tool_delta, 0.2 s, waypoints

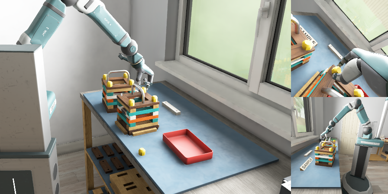R 7 538 1406, -9 99 -6, 85 11 51, 10, tips 15 28 124, 16 63 124, 7 43 69. Base. Camera 714, 1 38 92, 100 -3 0

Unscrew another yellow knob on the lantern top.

R502500500494467456490t500505498i500496499m500500501 B500500500
